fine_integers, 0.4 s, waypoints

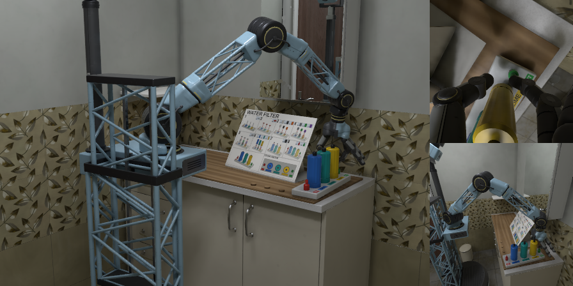R 742 -390 967, 15 14 -98, 35 -93 -8, 26, tips 0 -26 175, 30 124 157, 0 23 178, -30 125 157. Base. Camera -1356 -1179 1493, 81 54 -20, 56 -83 0
74201,-38951,96732,-29683,-5181,-2643,2564,0,-2562,17544,3034,12428,15744,0,2332,17797,-3034,12453,15695,0,0,0

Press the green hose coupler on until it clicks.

74306,-39110,94770,-29689,-5183,-2655,2720,0,-2625,17537,3034,12465,15710,0,2478,17857,-3034,12465,15768,23,0,4
